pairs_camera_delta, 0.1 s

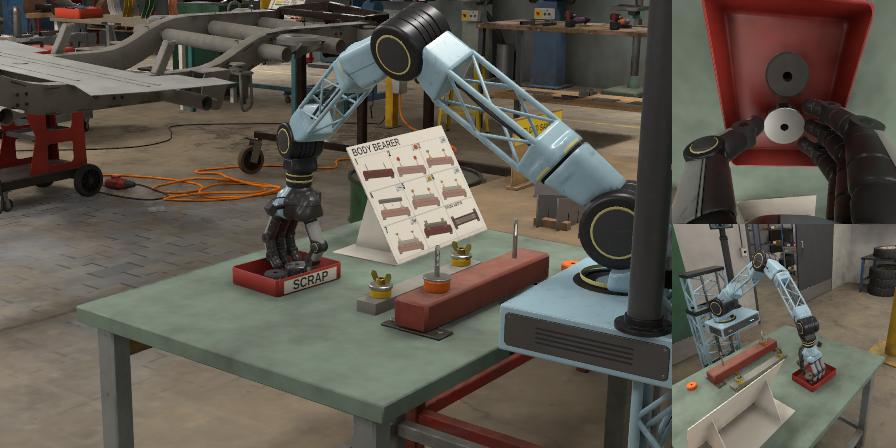R -86 84 2461, -3 96 27, -72 -21 66, 52, tips 0 -38 176, 30 32 177, 0 37 179, -30 32 177. Base. Camera 727, 0 -97 -25

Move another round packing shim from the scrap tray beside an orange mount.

position x=+0 y=+0 z=+0 grip=-15 thumb thumb_x=+0 thumb_y=+7 thumb_z=-1 index index_x=+0 index_y=-3 index_z=+0 middle middle_x=+0 middle_y=-10 middle_z=-2 ring ring_x=+0 ring_y=-3 ring_z=+0 | base forward=+0 left=+0 turn_left=+0.0
